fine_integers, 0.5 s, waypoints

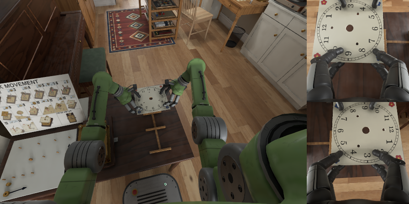R 541 -186 113, 1 51 -86, 100 -2 0, 70, tips 18 -43 146, 18 43 146, -18 43 147, -18 -43 146. L 544 -18 112, -1 -52 -86, -100 2 0, 70, tips 18 43 146, 18 -43 147, -18 -43 147, -18 43 146. Base. Camera 105 -17 754, 55 -12 -82, -21 -98 0
54117,-18572,11289,-19427,-18973,-5401,7012,1827,-4328,14605,1842,4284,14645,-1842,4319,14652,-1842,-4261,14650,54429,-1789,11249,18945,-19315,5332,6971,1844,4289,14638,1842,-4282,14664,-1842,-4309,14702,-1842,4293,14604,0,0,0

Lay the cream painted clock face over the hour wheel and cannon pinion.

48125,-18099,16790,-18995,-19196,-5349,7149,1827,-4317,14707,1842,4305,14661,-1842,4295,14676,-1842,-4260,14750,47763,-2445,16731,19086,-19106,5442,7113,1826,4367,14655,1842,-4371,14682,-1842,-4274,14671,-1842,4304,14688,0,-10,-2
